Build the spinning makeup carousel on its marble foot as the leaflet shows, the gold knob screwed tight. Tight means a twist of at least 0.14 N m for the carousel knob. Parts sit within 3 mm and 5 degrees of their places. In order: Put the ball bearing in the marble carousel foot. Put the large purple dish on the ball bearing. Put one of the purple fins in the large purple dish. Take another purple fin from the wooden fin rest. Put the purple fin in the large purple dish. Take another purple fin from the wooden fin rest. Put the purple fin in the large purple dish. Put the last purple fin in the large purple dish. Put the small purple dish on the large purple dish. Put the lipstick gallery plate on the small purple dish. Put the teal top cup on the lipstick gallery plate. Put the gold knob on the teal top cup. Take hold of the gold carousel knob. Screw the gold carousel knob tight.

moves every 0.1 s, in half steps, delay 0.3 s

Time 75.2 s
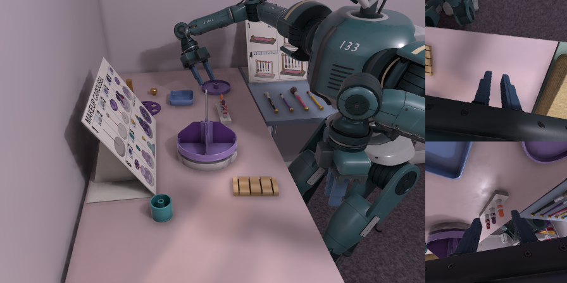C534 R496647575544579456571500571052e544584605 L560618377500600500501500400017e630577352

hold
hold
hold
hold
hold
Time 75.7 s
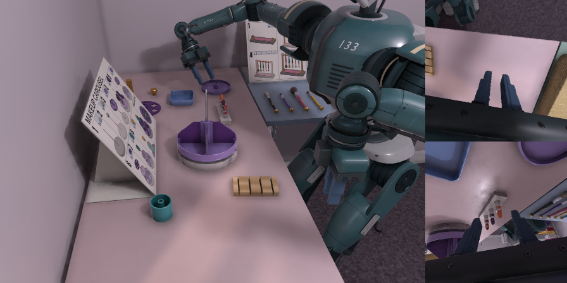C534 R496647576544579456571500571052e544584606 L559618378499600500500500400017e630577352

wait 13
R505500521
R510502546
R513506569
R515512579
R517518585
R517522585
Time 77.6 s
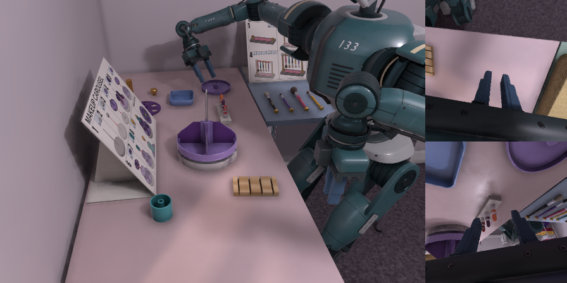C534 R498647585543579456571500571052e546584607 L560618378499600500500500400017e630577352

R516526584
R514528577
R513528564
R509522545
R504512524
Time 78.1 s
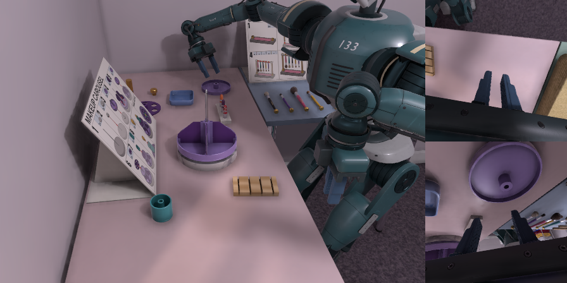C534 R502654608543579456571500570052e543584606 L559618378499600500500500400017e630577352

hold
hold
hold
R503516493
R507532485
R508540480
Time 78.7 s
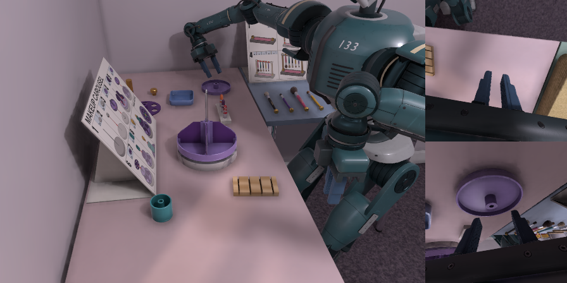C534 R503657614543579456571500571052e541586605 L559618378499600500500500400017e630577352

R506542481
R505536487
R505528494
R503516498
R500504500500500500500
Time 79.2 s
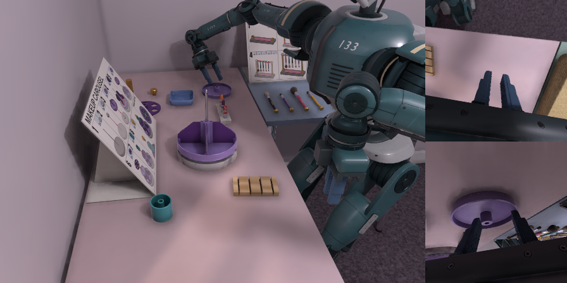C534 R505666610543579457571500571052e539587604 L559618378499600500500500400017e630577352

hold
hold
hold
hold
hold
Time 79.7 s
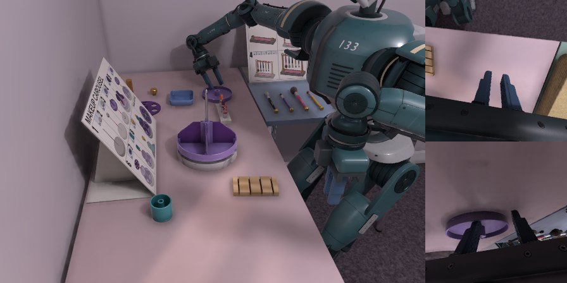C534 R505669609544579456571500571052e539587604 L559618378499600500500500400017e630577352

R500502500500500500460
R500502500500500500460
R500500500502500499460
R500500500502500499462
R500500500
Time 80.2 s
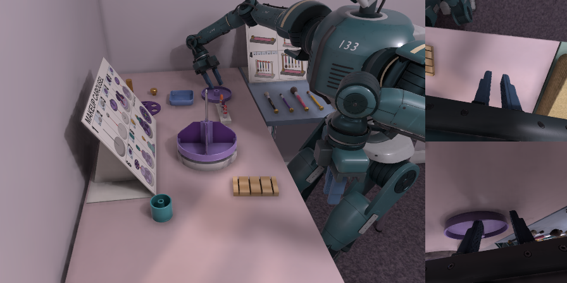C534 R505669609543579456571500571038e539587604 L559618378499600500500500400017e630577352

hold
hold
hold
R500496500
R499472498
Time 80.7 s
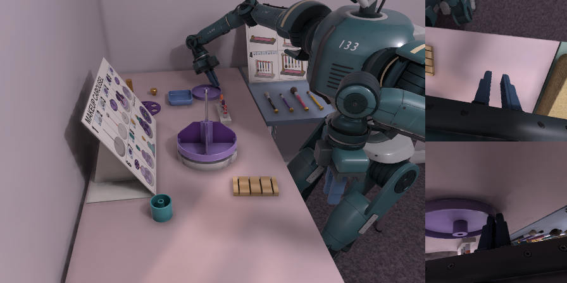C534 R505669609544579457571499571001e539587604 L560618378499600500500500400017e630577352

R497444492
R498424472
R495420447
R493430427
R492444411497500499500e527498511
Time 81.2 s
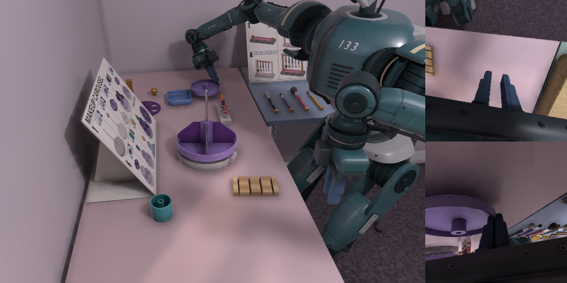C534 R505658606544579457571499571001e545584607 L559618378500600500500500400017e630577352

R492452406e516502506
R492454404e507502503
R491454402
R491452402
R490452405
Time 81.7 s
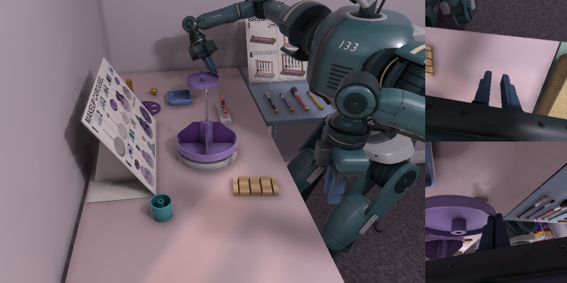C534 R503642583544579457570499571001e552582609 L559618378499600500500500400017e629577352

R489452403498500501500
R491454402
R491452402
R492452404
R490452405
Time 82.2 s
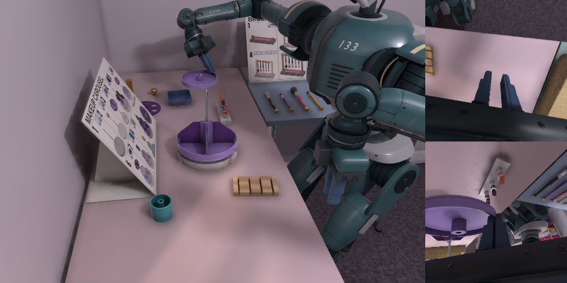C534 R501629556544579457570500571001e546583607 L559618378500600500500500400017e629577352

R491452402
R492452404
R490452405e442488462 Le498500501
R491454409
R492460421
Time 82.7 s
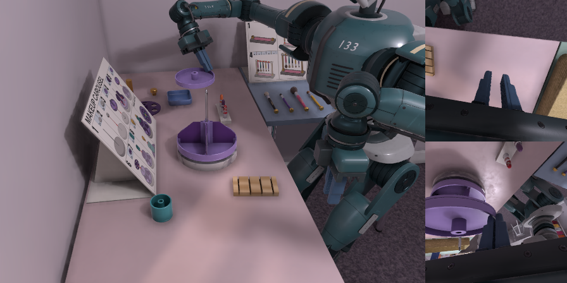C534 R499615530544579457570499571001e532583600 L559618378500600500500500400017e629577352

R496470437
R497484468498502501500
hold
R500500500
hold
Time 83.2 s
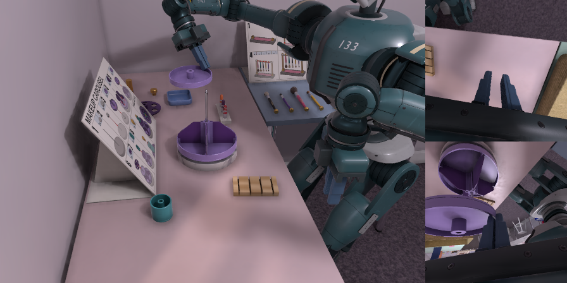C534 R497606511544579457570499571001e520580591 L559618378500600500500500400017e629577352

R499500498500502500500
R487500492500514500500
R473498485501528502500
R468498481499534503500
R470500482498532501500
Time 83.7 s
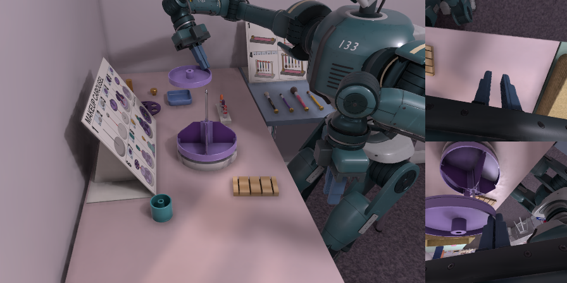C534 R496606510542579455574500568001e520580591 L559618378499600500500500400017e629577352

R482500488500520500500
R493500497500506500500
hold
hold
R525500487498500501500
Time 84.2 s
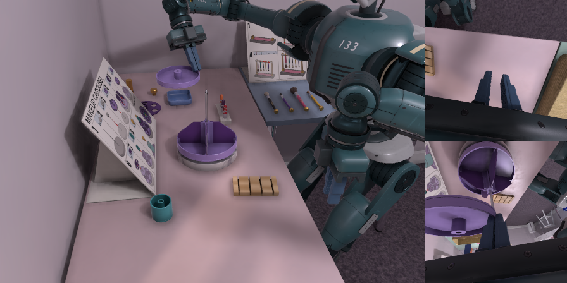C534 R490606507531579447586500550001e520580591 L559618378500600500500500400017e629577352

R551502472
R572502463497500502500
R578504458
R570506464498500501500
R556508472
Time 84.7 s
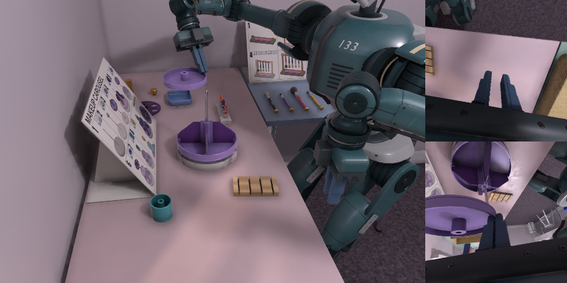C534 R500606502530578446586501550001e522580593 L559618378500600500500500400017e629577352

R531506486
hold
hold
hold
R500506500
